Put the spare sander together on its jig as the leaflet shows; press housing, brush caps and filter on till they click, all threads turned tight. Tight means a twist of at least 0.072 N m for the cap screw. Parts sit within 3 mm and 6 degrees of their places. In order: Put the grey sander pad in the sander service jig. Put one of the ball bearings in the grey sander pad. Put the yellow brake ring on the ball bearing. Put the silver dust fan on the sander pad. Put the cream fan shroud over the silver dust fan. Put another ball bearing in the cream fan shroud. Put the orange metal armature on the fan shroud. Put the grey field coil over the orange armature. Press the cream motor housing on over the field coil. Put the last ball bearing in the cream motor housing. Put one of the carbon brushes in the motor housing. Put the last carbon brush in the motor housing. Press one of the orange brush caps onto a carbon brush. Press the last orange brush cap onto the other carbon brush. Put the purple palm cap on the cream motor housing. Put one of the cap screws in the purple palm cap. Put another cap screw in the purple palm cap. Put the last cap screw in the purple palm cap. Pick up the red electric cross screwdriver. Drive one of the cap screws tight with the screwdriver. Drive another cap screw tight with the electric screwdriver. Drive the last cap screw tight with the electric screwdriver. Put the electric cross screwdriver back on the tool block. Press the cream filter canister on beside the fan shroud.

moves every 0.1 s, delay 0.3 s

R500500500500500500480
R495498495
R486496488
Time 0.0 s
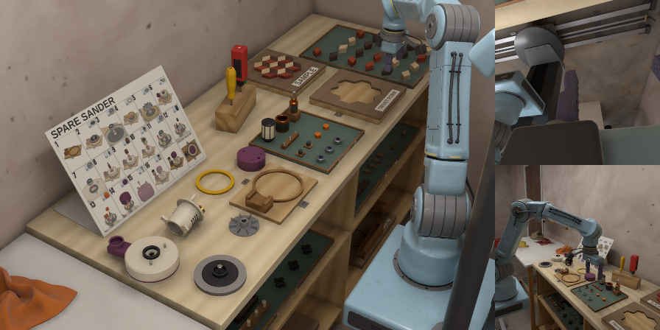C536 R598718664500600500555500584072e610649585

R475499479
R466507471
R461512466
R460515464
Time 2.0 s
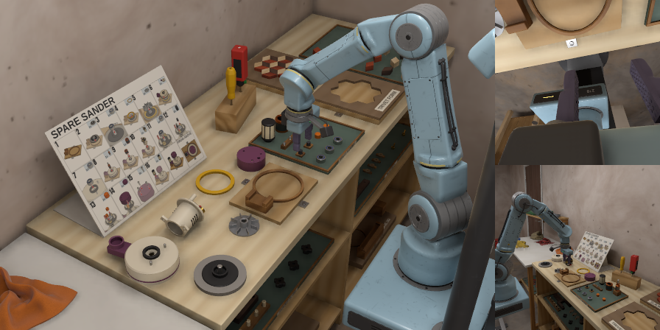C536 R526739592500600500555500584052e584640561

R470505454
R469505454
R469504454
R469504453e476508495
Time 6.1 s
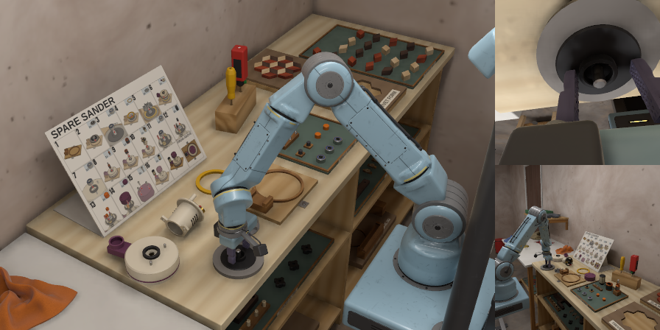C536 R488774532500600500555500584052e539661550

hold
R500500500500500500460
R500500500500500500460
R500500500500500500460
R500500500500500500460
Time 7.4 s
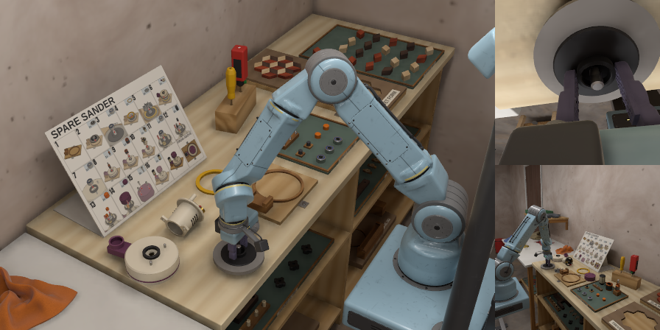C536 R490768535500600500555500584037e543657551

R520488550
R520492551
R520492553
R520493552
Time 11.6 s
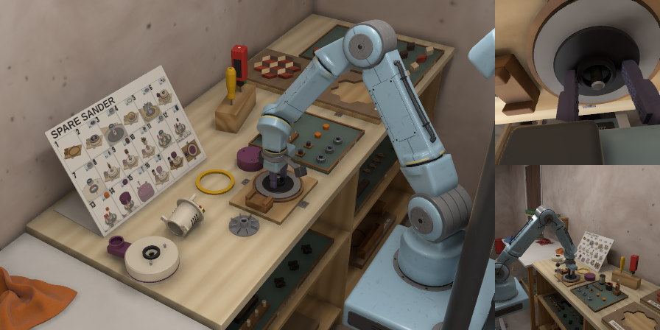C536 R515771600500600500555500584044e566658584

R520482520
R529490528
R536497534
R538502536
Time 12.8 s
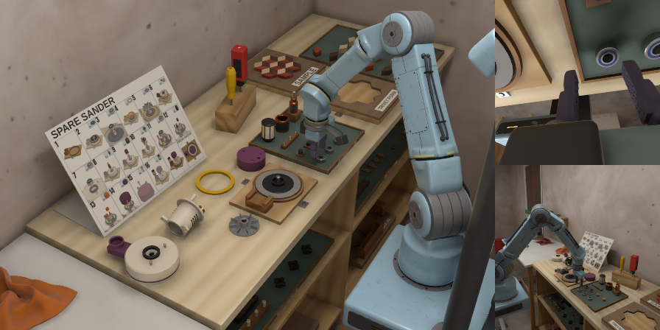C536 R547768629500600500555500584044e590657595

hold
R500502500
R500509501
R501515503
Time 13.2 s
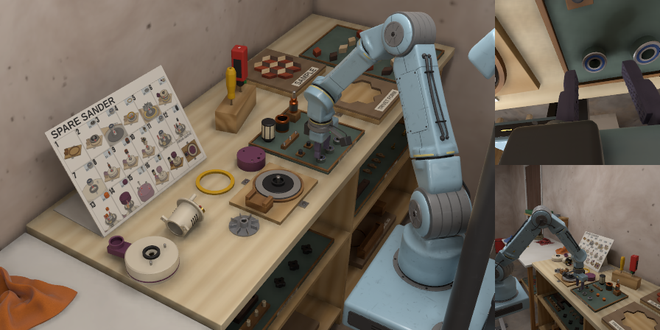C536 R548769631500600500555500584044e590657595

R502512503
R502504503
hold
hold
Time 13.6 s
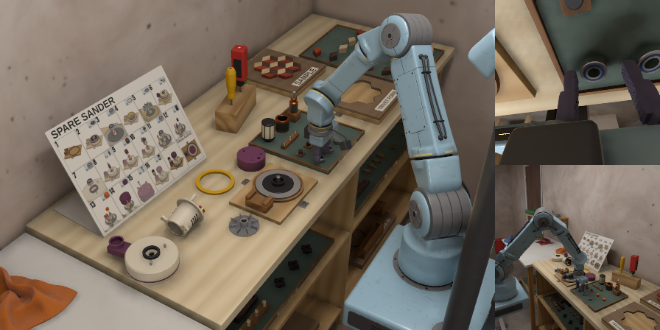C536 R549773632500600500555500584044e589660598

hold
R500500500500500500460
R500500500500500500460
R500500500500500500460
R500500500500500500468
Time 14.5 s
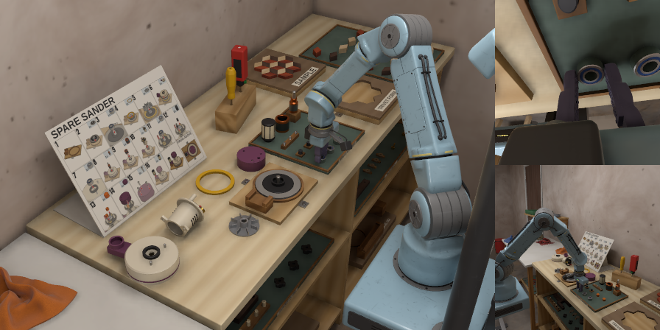C536 R549774632500600500555500584027e589660598

R489479490
R478476479
R468480469
R461486463
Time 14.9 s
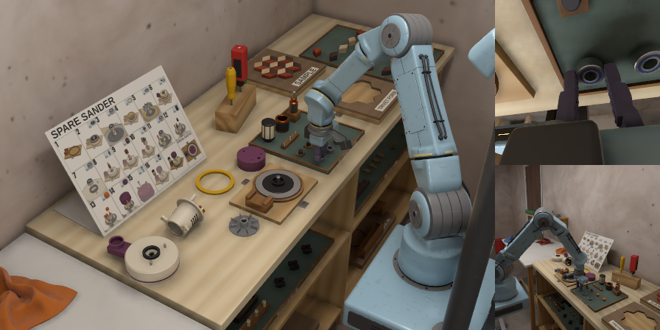C536 R547770631500600500555500584027e589657595

R459491461
R459495461
R461497462e477501488
R469502470e480503493
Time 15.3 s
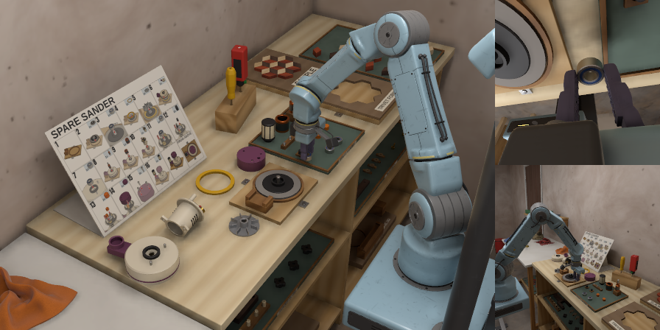C536 R533762618500600500555500584027e580653586

R478506480e483505497
R489505491
R497502497
hold
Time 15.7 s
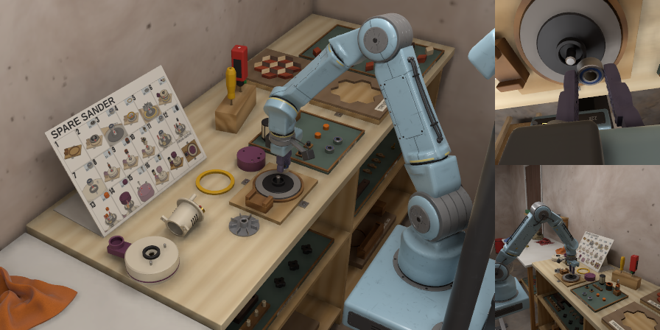C536 R518762603500600500555500584027e571654582

hold
R500500501
R501501501
R501502501
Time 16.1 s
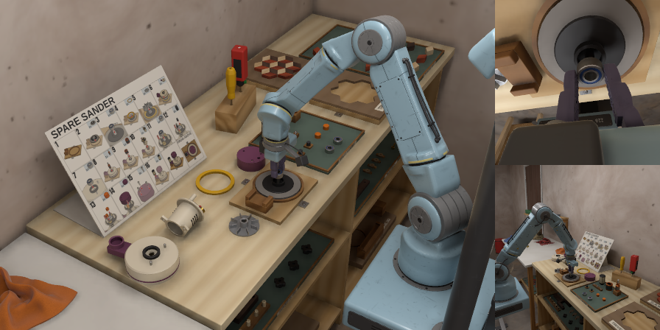C536 R516763601500600500555500584027e570654582

R501503501
R500504500
R500505500
R500505500
R500505500
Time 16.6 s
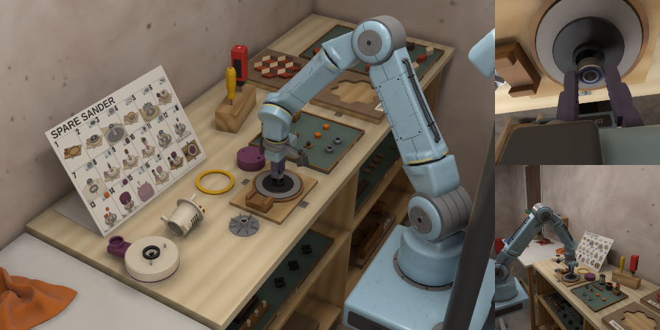C536 R517764602500600500555500584027e570655582

R500505500
R500505500
R500504500
R500504500
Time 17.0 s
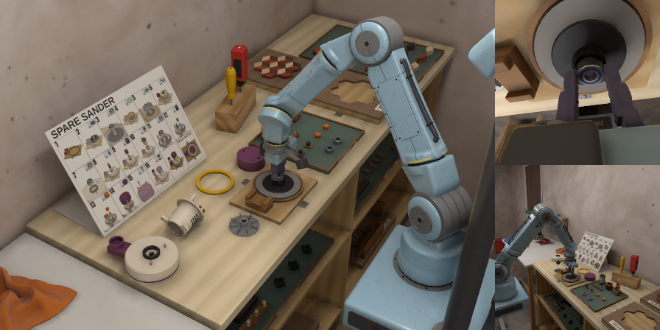C536 R516766602500600500555500584027e569656583

R500505500
R500504500
R500503500
hold
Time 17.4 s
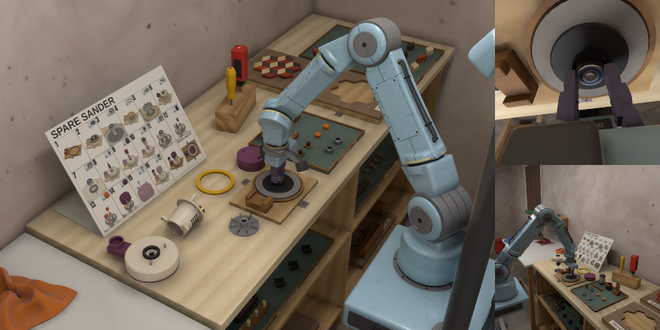C536 R516768602500600500555500584027e568657584

hold
R500500500
hold
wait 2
R500500500500500500510
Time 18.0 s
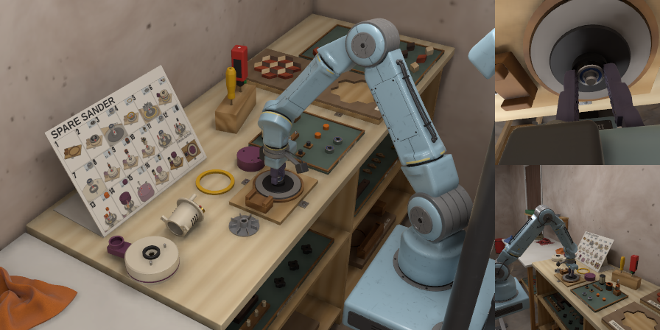C536 R516769602500600500555500584027e567657584

R500500500500500500507
hold
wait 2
R500501500
R499500499
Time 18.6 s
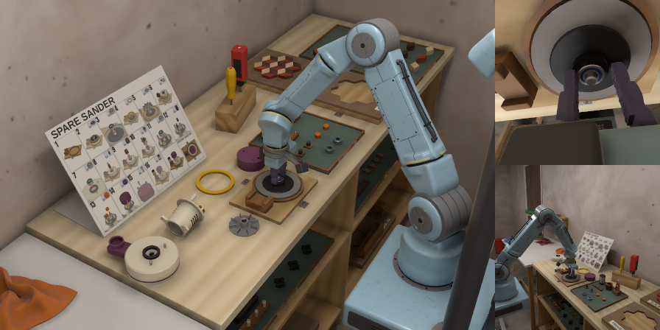C536 R516769602500600500555500584034e567657584

R499493499
R497485500
R487483507
R474488514
R464495518
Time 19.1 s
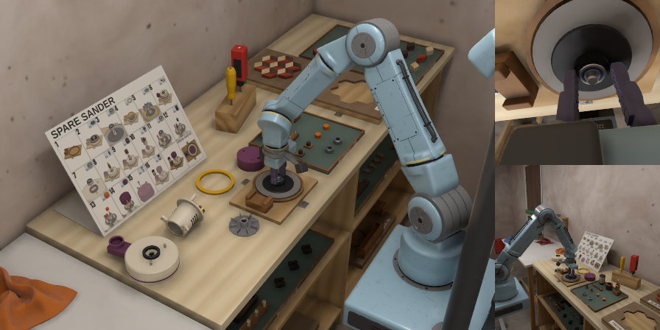C536 R516767602500600500555500584034e569656583

R459500521
R457504522
R457507522
R459510521
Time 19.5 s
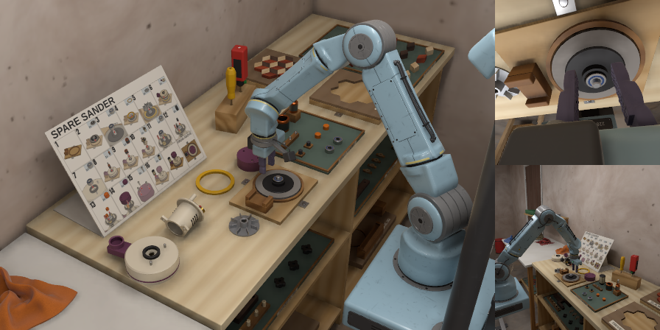C536 R504763608500600500555500584034e562662586

R462514520
R473517515
R483518508
R493512503
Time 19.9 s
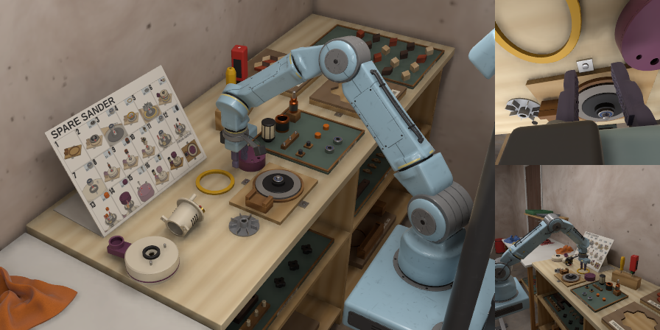C536 R486766617500600500555500584034e549675591

hold
hold
R500500500
R500501500500500500492
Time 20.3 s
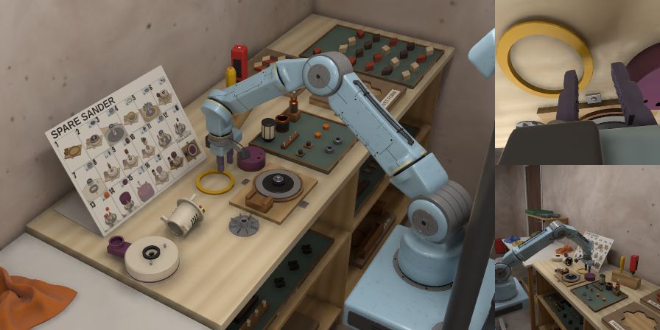C536 R479772621500600500555500584034e545681593

R501507501
R502514503e500508507
R502513503
R502505503
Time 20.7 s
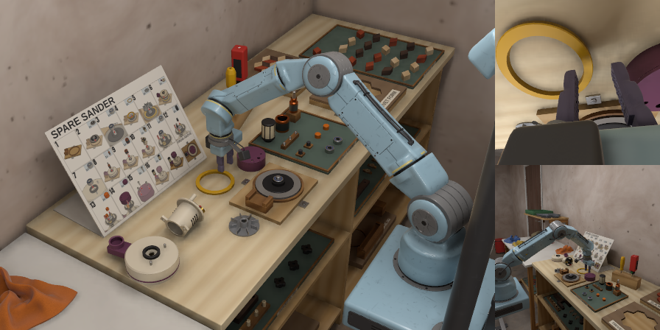C536 R480773621500600500555500584027e545682593

R501500501
hold
hold
R500500500500500500474
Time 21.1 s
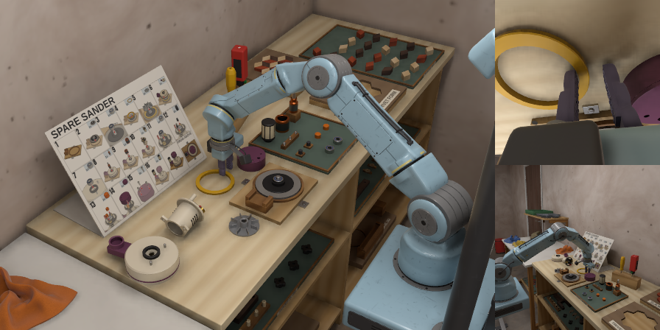C536 R480777622500600500555500584026e545684595

hold
hold
hold
hold
hold
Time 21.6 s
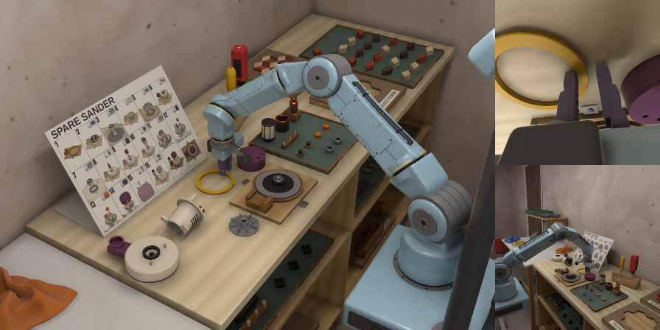C536 R480777622500600500555500584009e545684595

R500499499
R502491499
R506481499
R518474497
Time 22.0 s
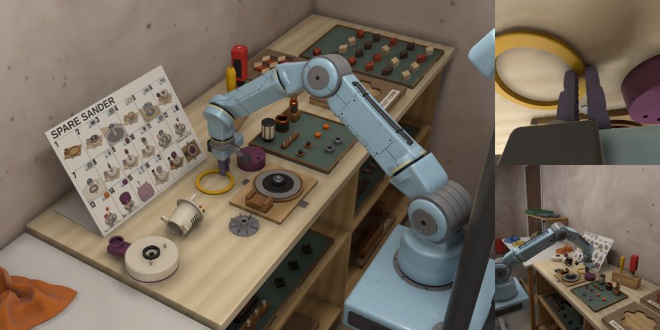C536 R480777622500600500555500584008e545684595

R531474494
R542478493
R547485492
R549490491
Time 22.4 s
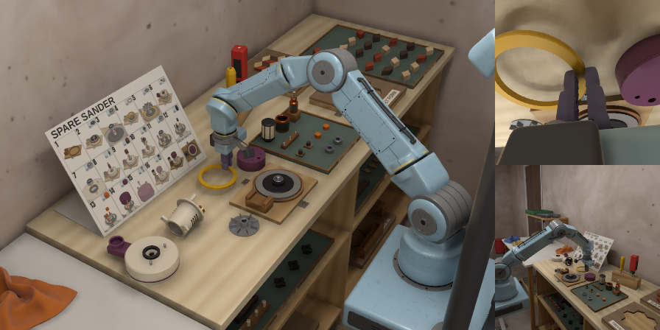C536 R486768621500600500555500584008e552674593

R550493491
R549500491e532479494
R546507492
R533513494
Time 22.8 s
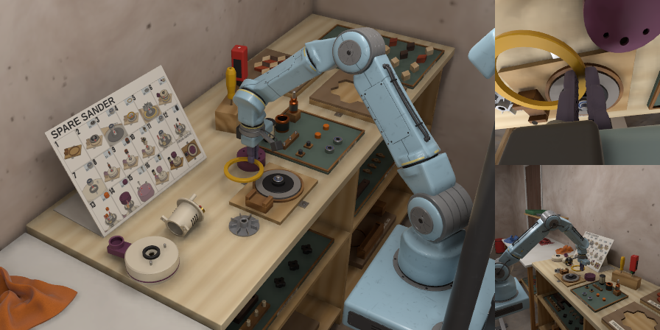C536 R506762617500600500555500584008e567660589

R518517496
R507513499
hold
hold
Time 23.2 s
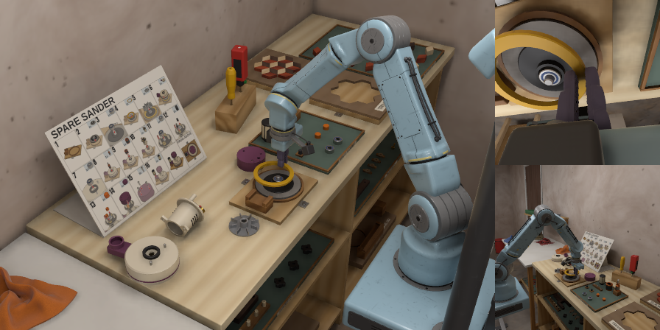C536 R523766614500600500555500584008e574657588

hold
hold
R501501501
R501503501
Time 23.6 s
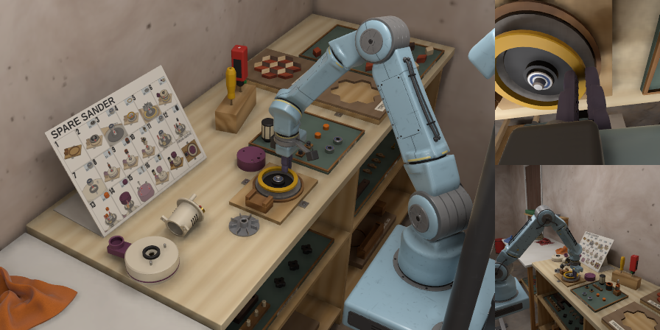C536 R524768614500600500555500584008e574657589

R501504501
R500505500
R500505500
R500504500
R500503500
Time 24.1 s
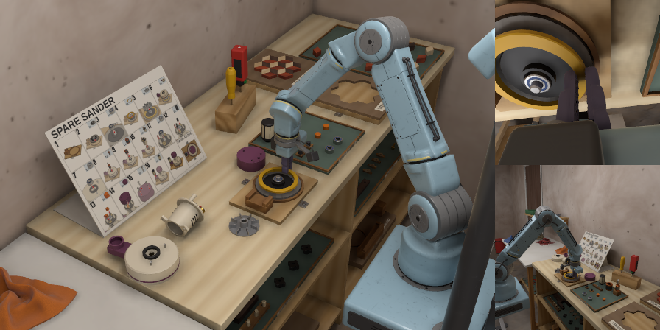C536 R524770614500600500555500584008e573658590

hold
R500501500
hold
hold
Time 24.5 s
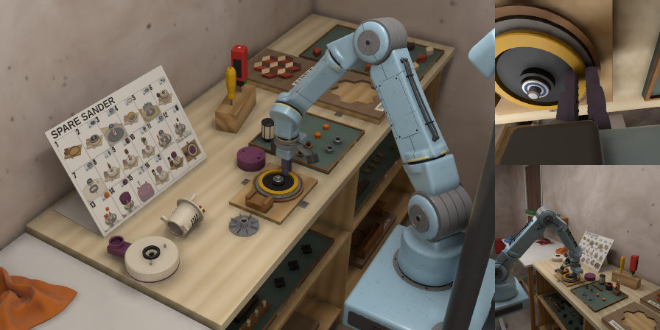C536 R524771614500600500555500584008e573659590

R500501500500499500528
hold
R500500500500500500500
hold
R500500500
hold
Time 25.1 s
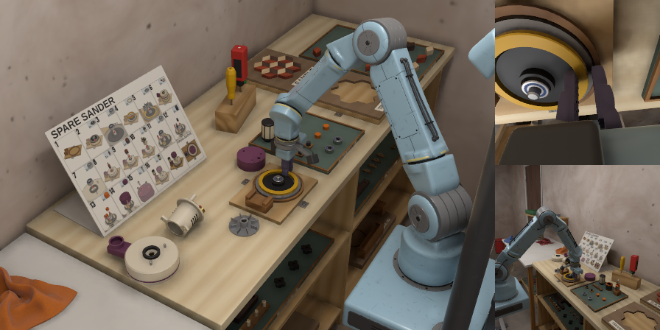C536 R524771614500600500554500584027e573659590

hold
R499500499
R498495498
R498484496
R494476490
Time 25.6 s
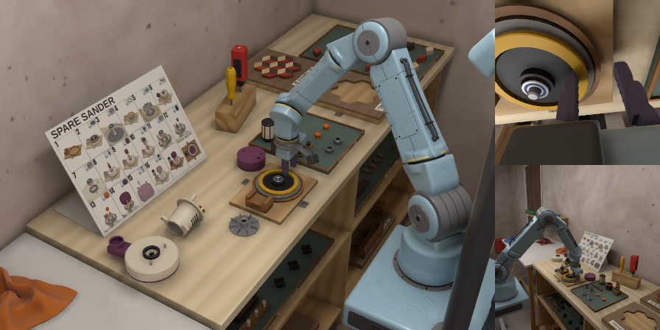C536 R524771614500600500554500584036e572659590

R486475477
R478481466
R474490458
R472497455
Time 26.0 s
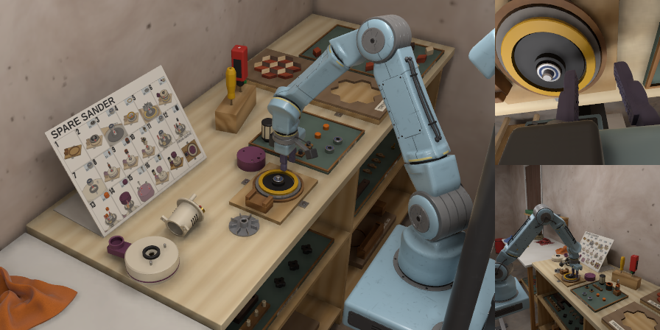C536 R521763609500600500554500584036e574654584

R471501455e480501485
R472503455e480503487
R472504455
R472506456
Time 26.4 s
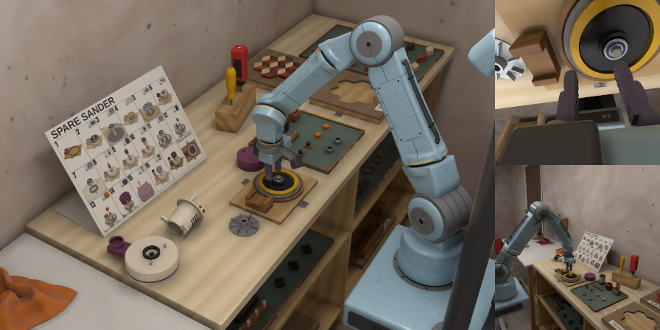C536 R509760590500600500554500584036e566653576

R473510457
R477515463
R484518475
R492516487
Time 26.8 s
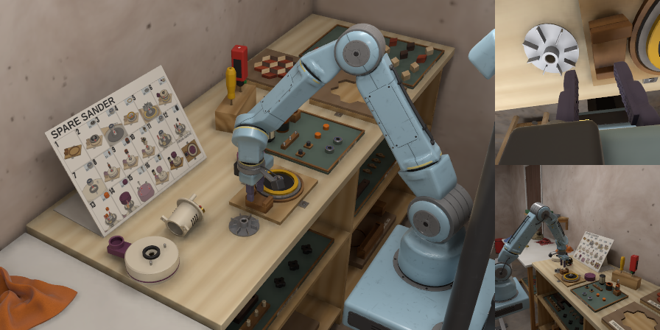C536 R497763571500600500554500584036e555655569

R497509495
hold
hold
R502508502
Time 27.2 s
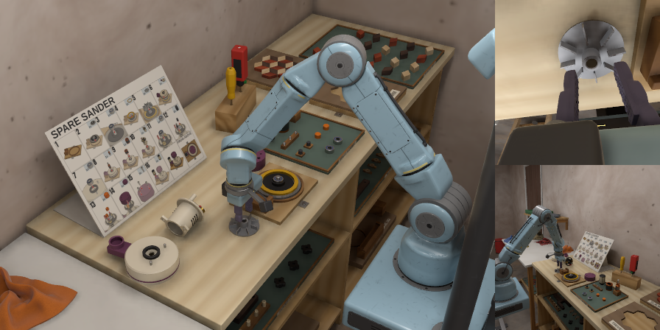C536 R492769564500600500555500584036e548659566

R503515503
R503512503
R502504502
R501500502
